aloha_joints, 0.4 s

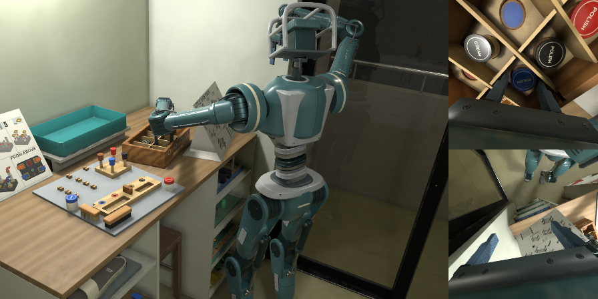R joints -21 142 61 103 -37 98 -145, 330 -172 472, 0 1 -100, -34 94 1, 110. L joints 63 47 -71 80 -108 86 12, 520 306 50, 0 0 -100, -32 -95 0, 59. Torso joints 490. Base. Camera -1042 1043 869, 74 -51 -43, -54 -84 7
[1.096, 0.817, -1.238, 1.396, -1.880, 1.494, 0.207, 0.53, -0.365, 2.475, 1.057, 1.805, -0.643, 1.714, -2.525, 1.00, 0.490, 0.000, 0.000, 0.000]

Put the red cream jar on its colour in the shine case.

[1.167, 0.927, -1.186, 1.571, -1.810, 1.623, 0.278, 0.53, -0.364, 2.475, 1.058, 1.806, -0.642, 1.714, -2.523, 1.00, 0.491, 0.000, 0.000, 0.000]
